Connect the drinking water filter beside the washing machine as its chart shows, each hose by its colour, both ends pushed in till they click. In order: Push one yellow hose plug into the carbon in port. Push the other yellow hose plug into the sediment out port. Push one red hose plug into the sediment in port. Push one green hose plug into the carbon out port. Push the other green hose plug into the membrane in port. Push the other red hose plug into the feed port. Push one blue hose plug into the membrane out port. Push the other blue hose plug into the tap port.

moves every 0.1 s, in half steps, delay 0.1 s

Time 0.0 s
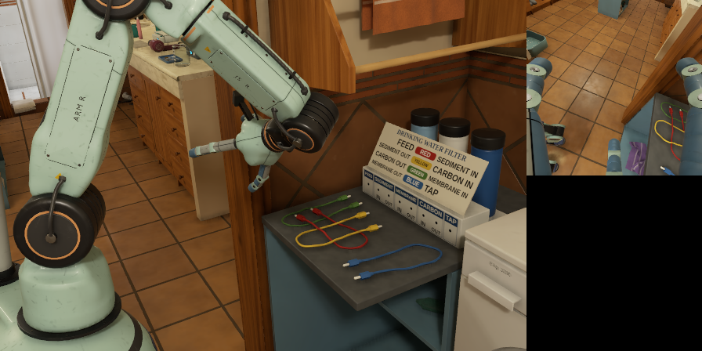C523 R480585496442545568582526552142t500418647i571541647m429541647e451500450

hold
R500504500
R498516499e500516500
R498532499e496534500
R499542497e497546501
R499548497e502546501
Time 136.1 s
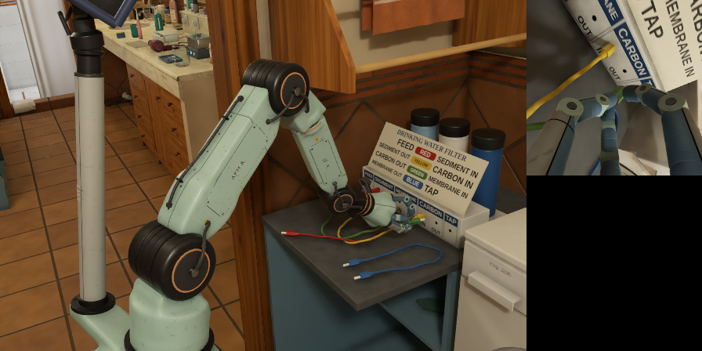C523 R585663556576552539562457435012t500495645i517510646m482500652e505556502

R531524508
R515510506
hold
hold
hold
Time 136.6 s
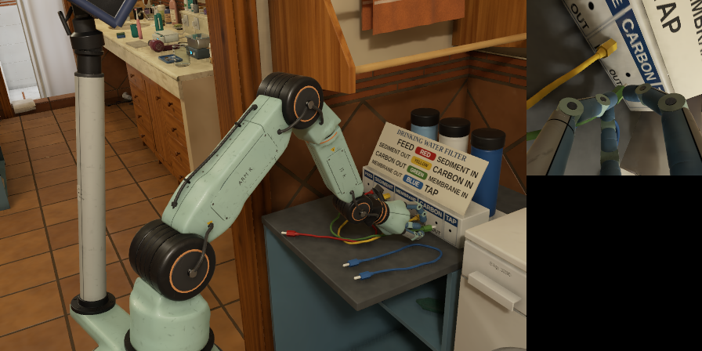C523 R591669558575552541564457437012t500495645i517510646m482500651e510562504

hold
hold
hold
hold
hold
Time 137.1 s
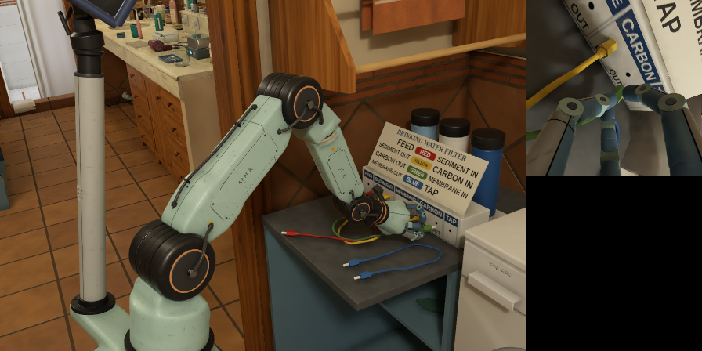C523 R591669558575552541564457437012t500495645i517510646m482500651e510562504

hold
hold
R500500504
R503498510
R503498510
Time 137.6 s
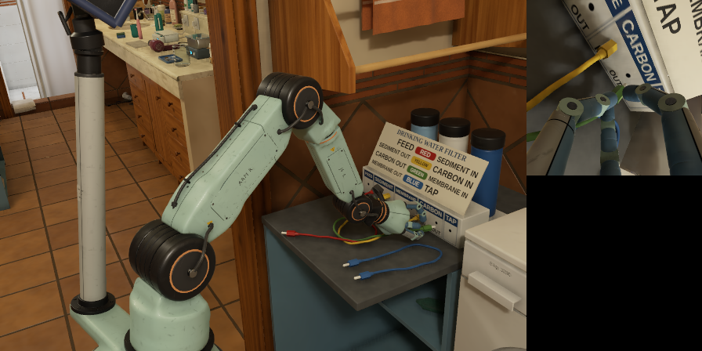C523 R592669558575552541564457436012t500495645i517510646m482500651e510562504

R503496510
R504496512
R505496510
R506500507502498501500
R509500504503496499500
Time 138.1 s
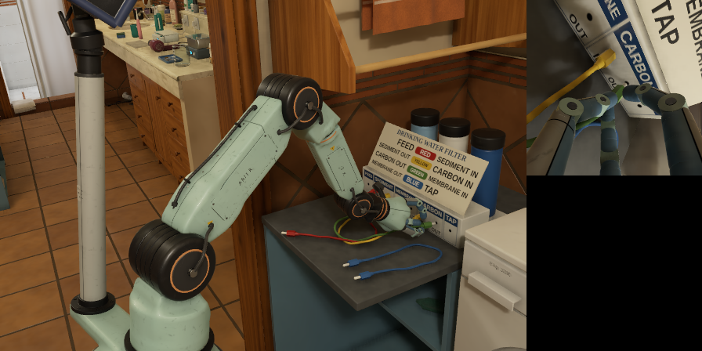C523 R593668561575552541564457437012t500495645i517510646m482500651e510563505

R512502498501492496500
R511502494501488496500
R509502493501488496500
R510502497501492496500
R513502501501496498500
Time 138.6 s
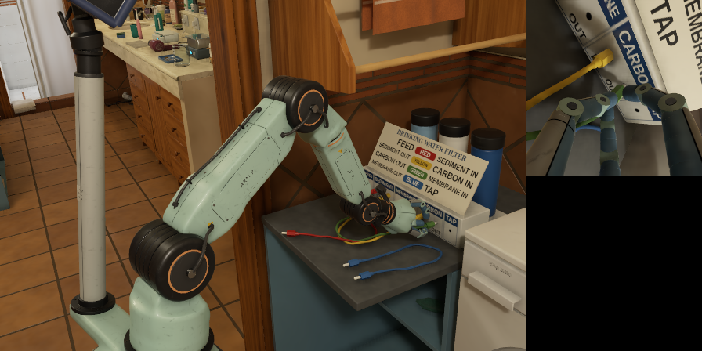C523 R595668560573549548568456442012t500496645i517510646m482499651e512564503

R514502503
R513500505
R510502506
R509498504
hold
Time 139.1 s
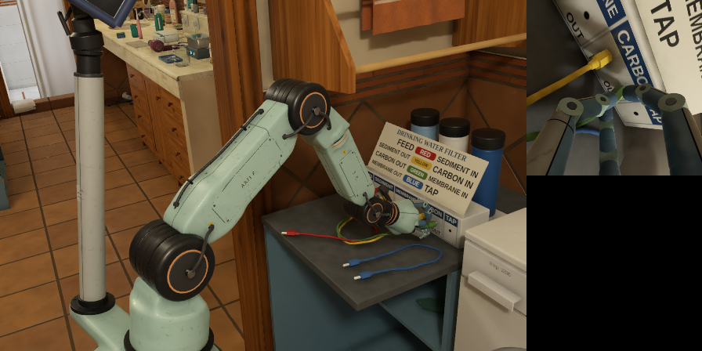C523 R596669561572549549569456442013t500495645i517510646m481498651e513565503

Rm514494494
R507500503
Rt500497500m507504497
Rt500489498m500519500
Rm500519500
Rt500489498m500519499
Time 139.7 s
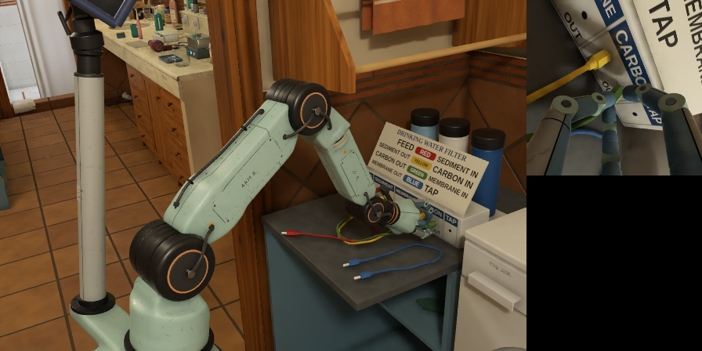C523 R597668561572549549569456442017t500490644i517510646m482508651e514565503

Rt500490501m497509498
Rt500495503m500497497
Rt500499503m502491497
Rt500502502
Rm502495499
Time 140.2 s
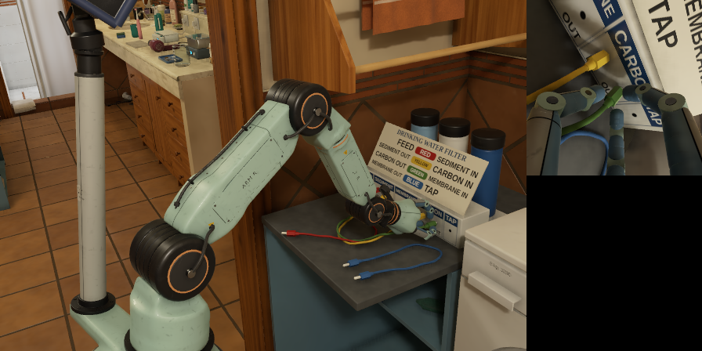C523 R597668561572549549569456442025t500480646i517510646m482513647e514565503

hold
hold
R496504500498506495500
R492508499495512490500
R492508499492514486500
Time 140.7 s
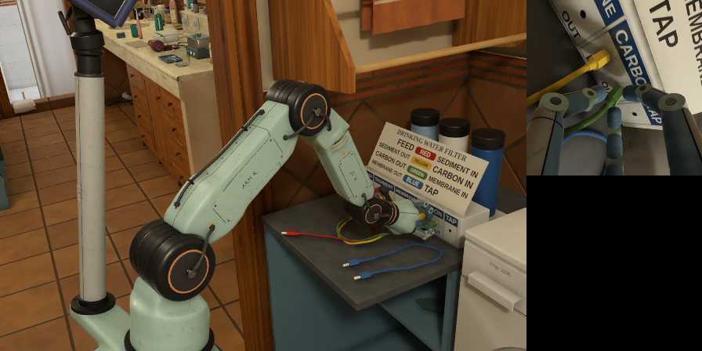C523 R597669561575547546566454441022t500481646i517510646m484510647e513566504

R494506500492514488500
R498504499494510493500
hold
hold
Rt500505500m505497500
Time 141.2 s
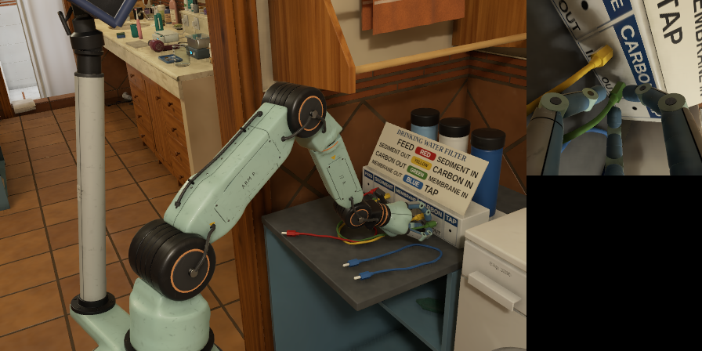C523 R596670561582544537557446438022t500481646i517510646m484510647e512568508

Rt500511500m509495500
R500500500m509495500
hold
Rt500506499m507495498
Rt500509498m510493496
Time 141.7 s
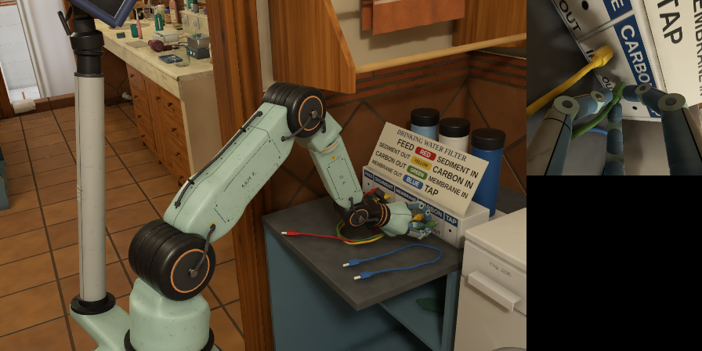C523 R596670561582544537557446438013t500489648i517510646m490507648e512568508

Rt500511496m512490494
Rt500512494m514488491
Rt500513493m515486489
Rt500513491m515485489
hold
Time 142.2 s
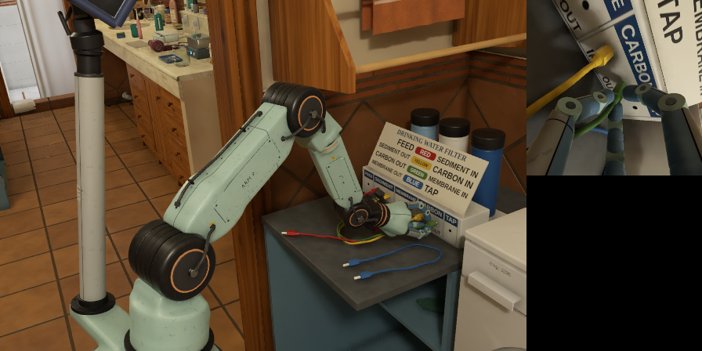C523 R596670561582544537557446438011t500491648i517510646m491507648e512568508

hold
R504498501
R507498503
R509498506
R510498506
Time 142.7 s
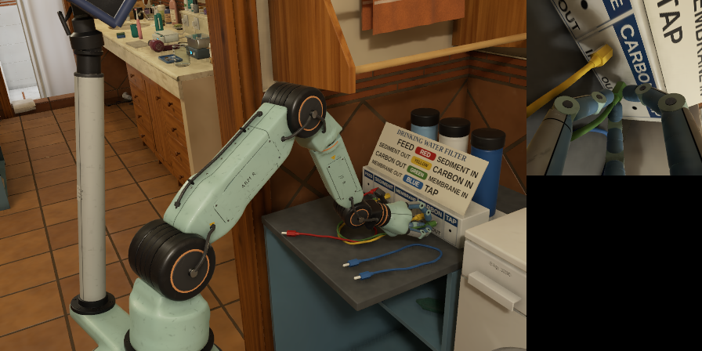C523 R596670561582544537557446438011t500490647i517510646m491506648e512568508

R514498508501500498500
R516498508t500502500m503497498
R518498509t500504500m504495497
R520498510t500506500m507493496
R520498510t500509498m511493495
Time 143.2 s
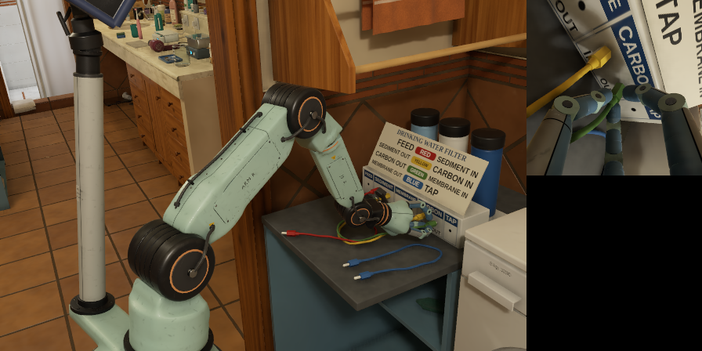C523 R597670561582544537557446438013t500489648i517510646m489505647e512569508

R522498511t500512496m515493494
R525498512t500515493m515494493
hold
R526496510
hold
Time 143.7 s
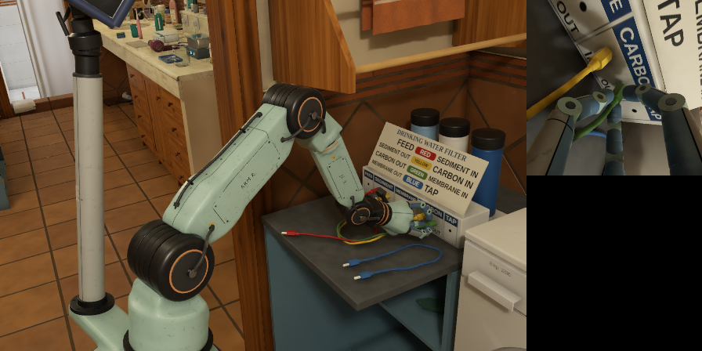C523 R597670561581545537558447438011t500491648i517510646m489506648e512569508

hold
hold
R514496508
R509496504
R506496502
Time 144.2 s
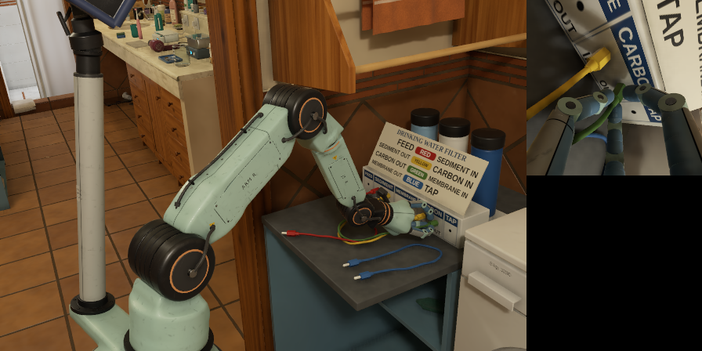C523 R598670562582545537557446438011t500491648i517510646m490507648e512569508

R504496501
R504498501
Rt500501497m506493497
R504496501m508490495
Rt500502495m511487493
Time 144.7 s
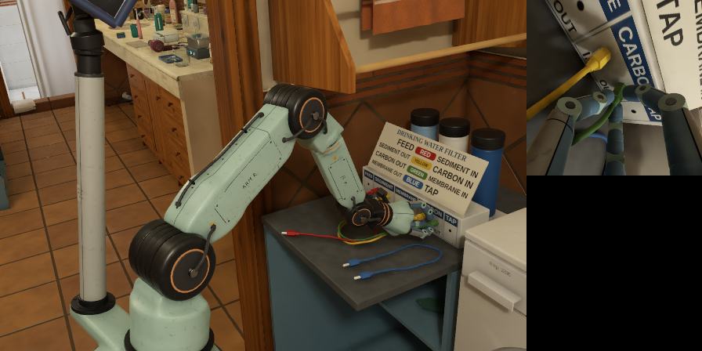C523 R598670561582544537557446438012t500490647i517510646m490507648e512569508

Rt500496497m510489495
Rt500493497m510492495
Rt500492498m509496496
Rt500493501m509500496
Rt500500503m508504496
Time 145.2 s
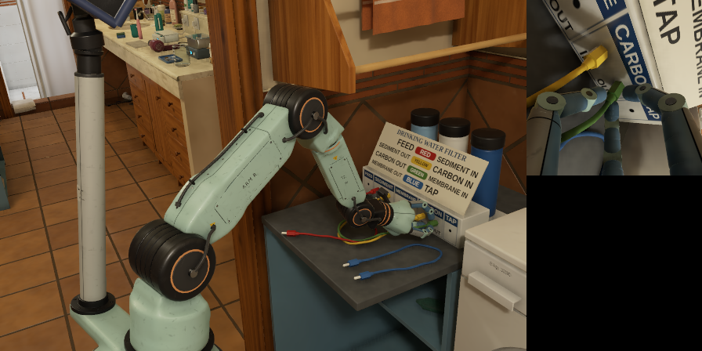C523 R598669561582543537557446437017t500480644i517510646m490502648e512569508

Rt500504502m507507496
Rt500505501m506509497
Rm505508498
Rm503505501
Rm499498503
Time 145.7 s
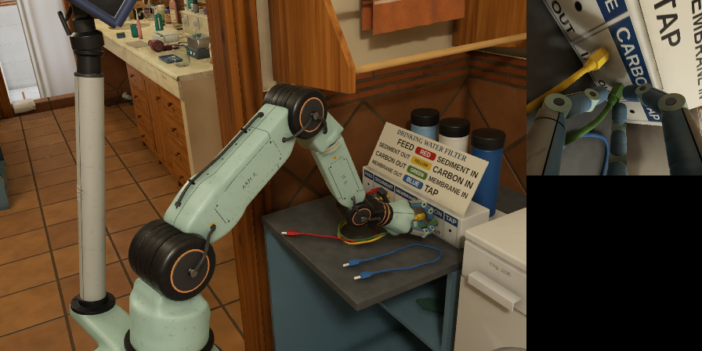C523 R598669562582543537557446438018t500483647i517510646m494513645e512569508

Rt500501500m494495502
Rm491490501
Rm488489500
Rm488489499
Rm490489498
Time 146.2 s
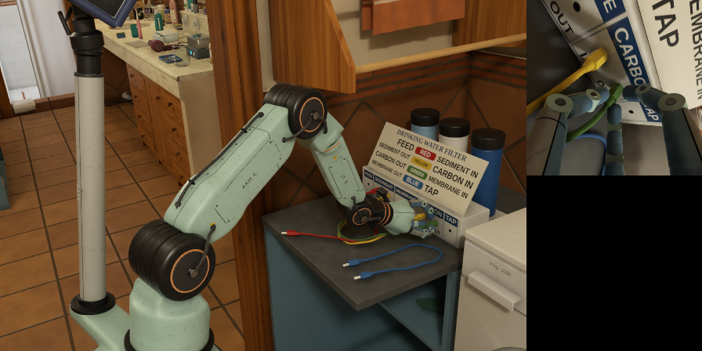C523 R598669562582543537557446438018t500484647i517510646m485504648e512569508

Rm501500499
R496498499m506507500
R480486501m507508500
R461472506501498503500m504505500
R438468521500492506500m506505499
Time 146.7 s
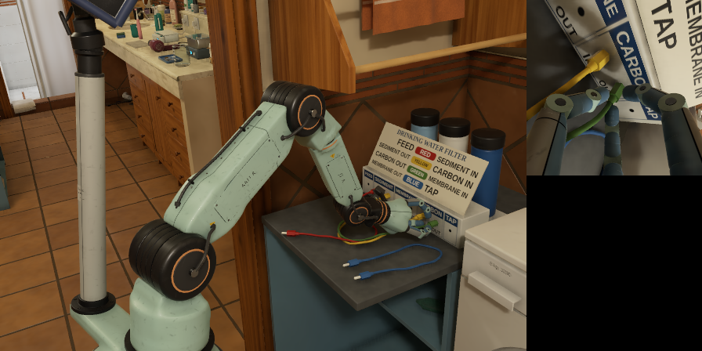C523 R595668562582544537557446438019t500484647i517510646m484507647e511568508

R415472535498488510500m504501499
R404480548497484514500m501500500
R401488556498480516500m499498500
R399496559497476518500
R401502560495476517500m499499500
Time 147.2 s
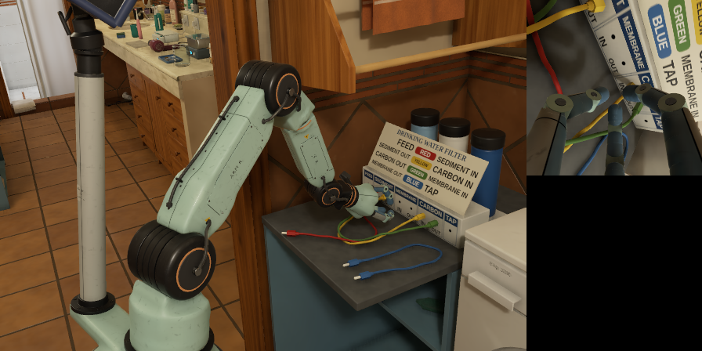C523 R570662574570553548571453448017t500484647i517510646m487508647e500556507

R415506557495478517500
R430512552496480516500
R454518540496484511500
R475520527497490507500
R489512513
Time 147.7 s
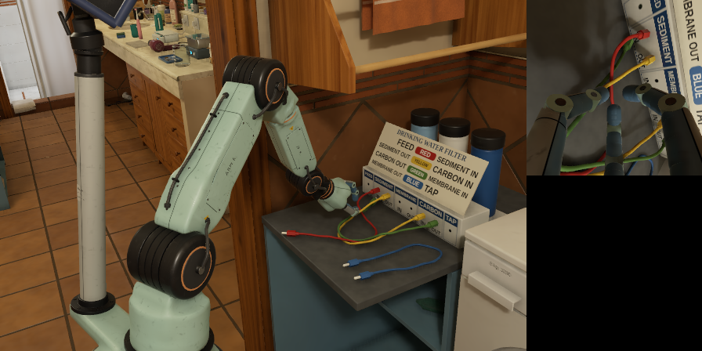C523 R551666587554563556584461464018t500484647i517510646m487507647e494554510

R499504504499498502500
hold
hold
R495506490500494500500
R493514480500490500500
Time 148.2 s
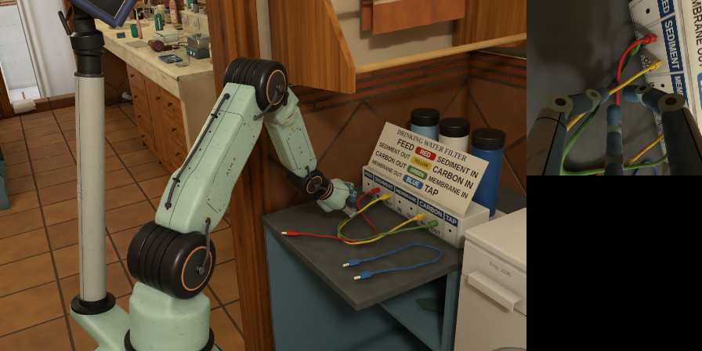C523 R550667588552564557586462465018t500484647i517510646m487507647e494555511

R494518483500492500500
R495520491
R497518497
R500512500
hold
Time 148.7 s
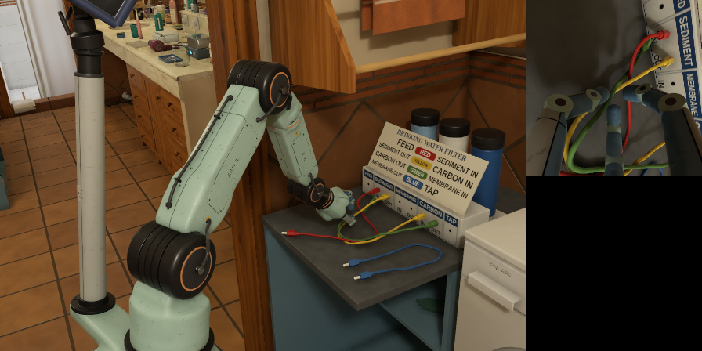C523 R549672585549564559587462470018t500484647i517510646m487507647e496556511

hold
hold
Rt500508500m506497500
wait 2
Rm503498499
hold
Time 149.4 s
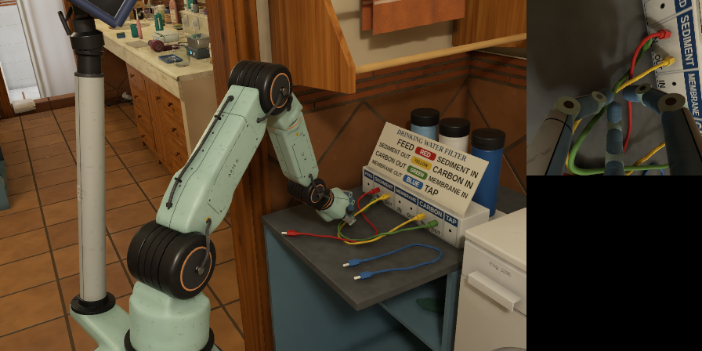C523 R549672585549564559587462470011t500490648i517510646m490506648e496557511

hold
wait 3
R483492493500494500500
R468486488500488500500
R466488487500482500500
R470496488500476500500
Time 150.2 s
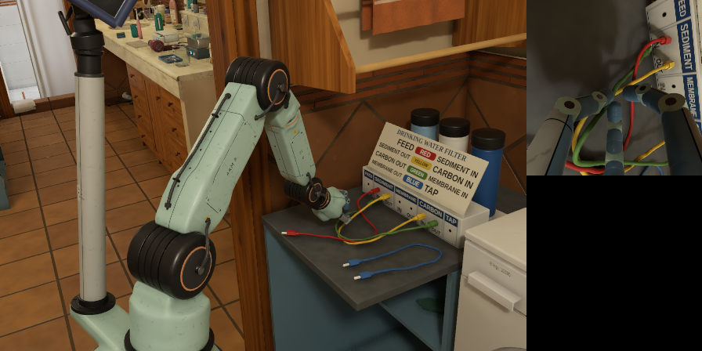C523 R544670584545564562589462475011t500490648i517510646m490506648e495554510

R471498491500474500500
R471498493500474500500
R471500491500476500500
R471502491500476500500
R471500491502474501500
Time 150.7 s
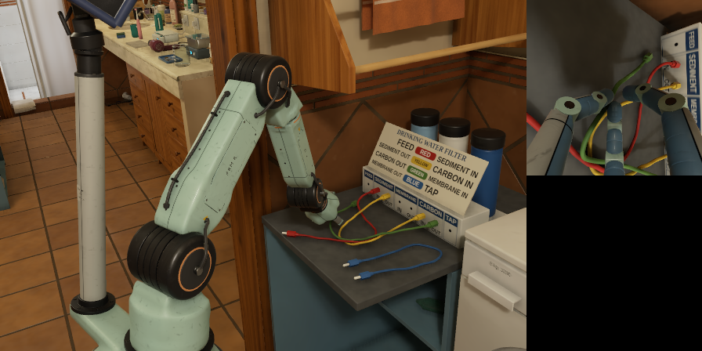C523 R536670581530564571592461496011t500490648i517510646m490506648e495552506

R475498492501476503500
R484500496499486502500
hold
R497500501500498500500
R500500500
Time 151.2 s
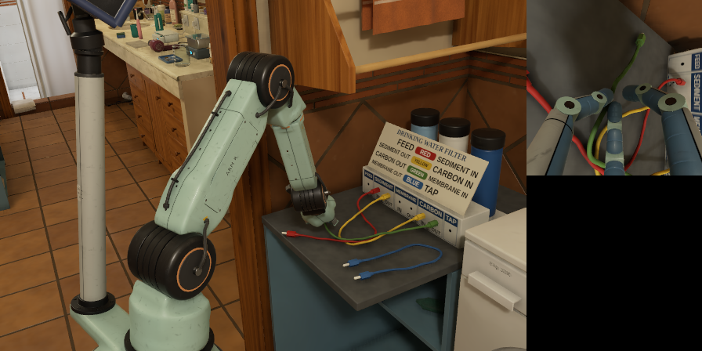C523 R531670580519564574592462509011t500490648i517510646m490506648e497551504

hold
hold
R498512506500506500500
R496522509500512500500
R496526511500514500500
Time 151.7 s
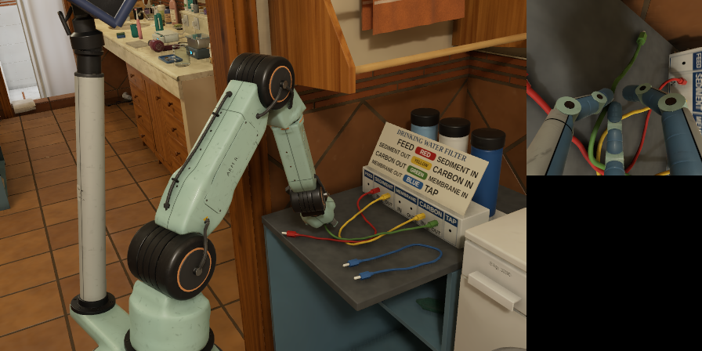C523 R531671581521564574592462506011t500490648i517510646m490506648e497552505

R497524507500514500500
R499514504
hold
hold
hold
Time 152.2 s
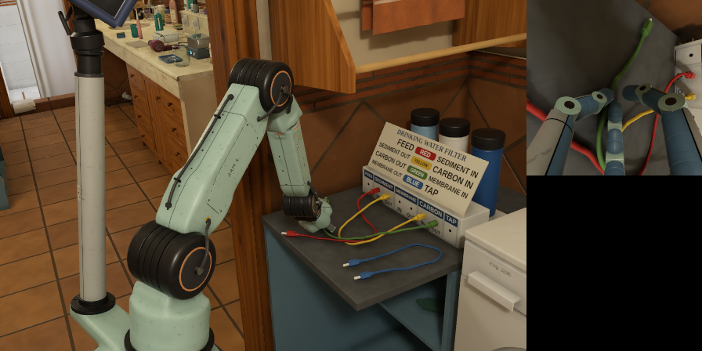C523 R530675582527564572592462500011t500490648i517510646m490507648e496555509

Rt500494499m496501499
hold
hold
hold
hold
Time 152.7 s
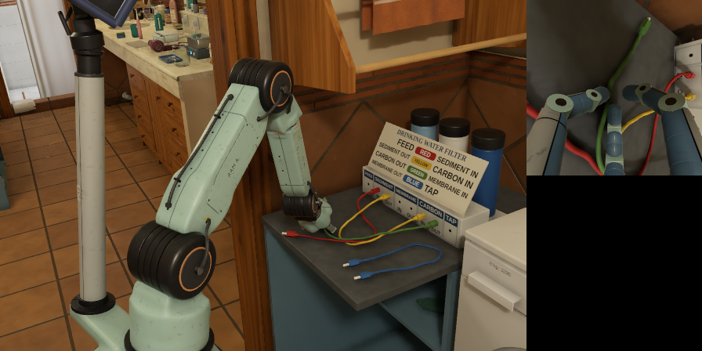C523 R530675582527564572592462500017t500484647i517510646m487508647e496555509

hold
hold
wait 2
R501476509501496498500
R501452524503492499500
R504450560507486498500
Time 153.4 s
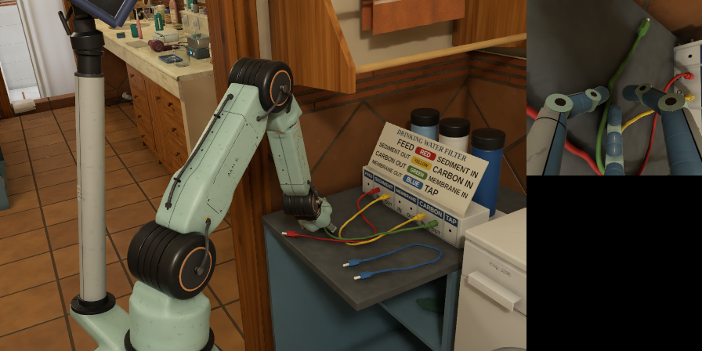C523 R531673583526564572592461501018t500484647i517510646m486508647e496554508

R510464594510478497500
R511488608510476497500
R509506602510480497500
R506520578509486499500
R504524549506490500500
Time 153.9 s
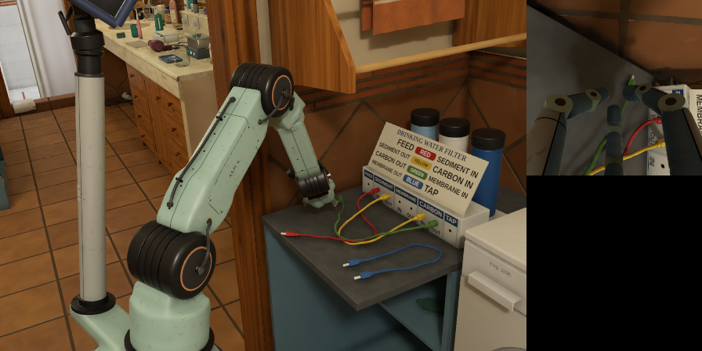C523 R532666606514558580590459514018t500484647i517510646m486508647e497560513

R504516523
hold
R500500500
hold
hold
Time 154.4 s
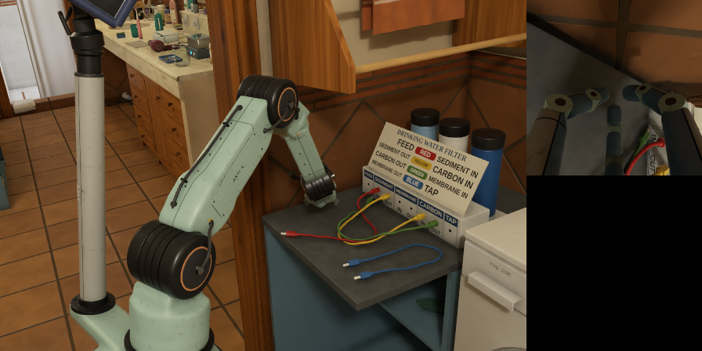C523 R533669613511556582589459517018t500484647i517510646m486508647e499566517

R507498488500506500500
R514492469497514501500
R523484453497526501500
R530480439496536500500
R533478431493540502500
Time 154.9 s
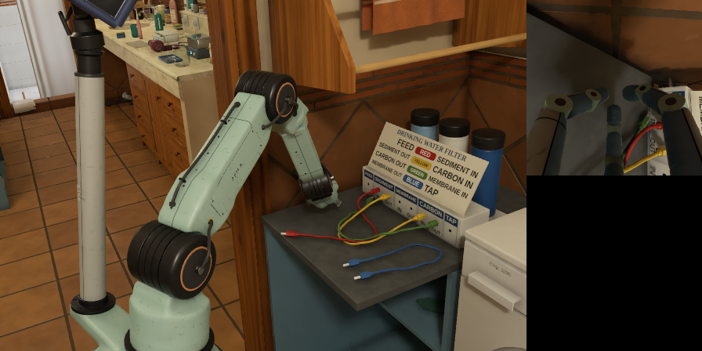C523 R536668607519556580591459507018t500484647i517510646m486508647e498562514

R535478428492544503500
R532484435492542503500
R529492449492536503500
R525504465494530504500
R518514481495520502500
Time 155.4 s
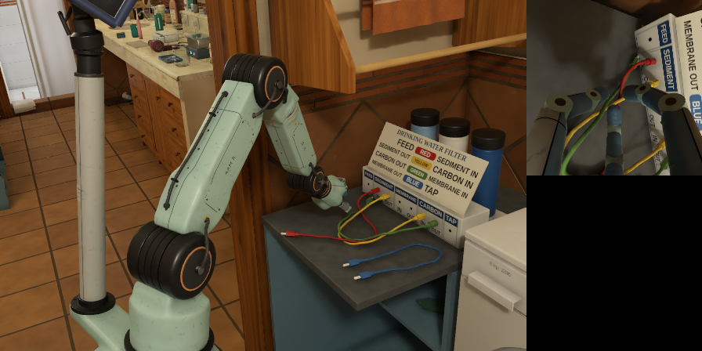C523 R546663589545562565589461476018t500484647i517510646m486508647e493552508

R511514494496512500500
hold
hold
R500502500
R499512497500498500500
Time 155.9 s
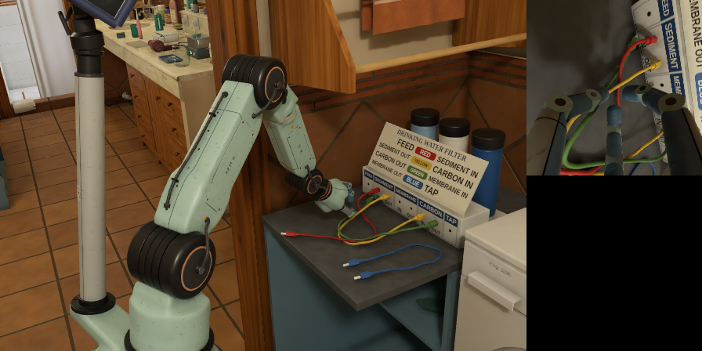C523 R549665586550564558586461468018t500484647i517510646m486508647e493553509

R500522494500496500500
R500524494
R499522497
R500514500
R502506501
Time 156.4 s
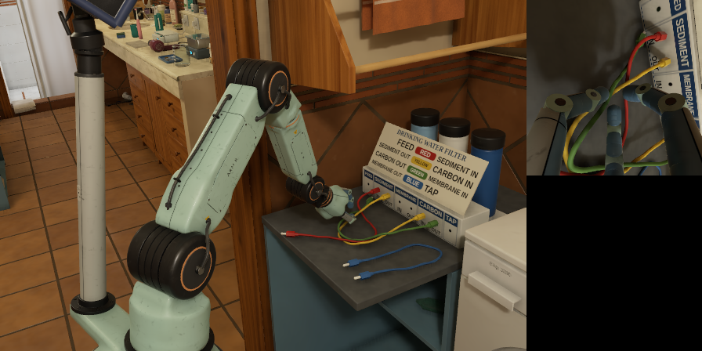C523 R548671585549564559587462469018t500484647i517510646m486508647e495556511

hold
hold
hold
Rt500508500m507496500
hold
hold
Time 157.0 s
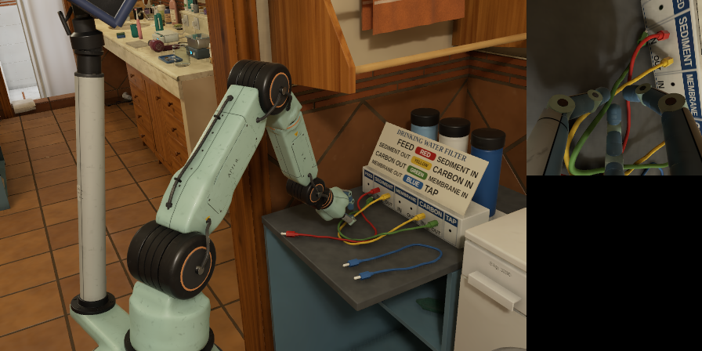C523 R549671585549564559587461469013t500488647i517510646m489506647e496556511

hold
hold
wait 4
R484494492500494500500
R469488486500488500500
R465490486500480500500
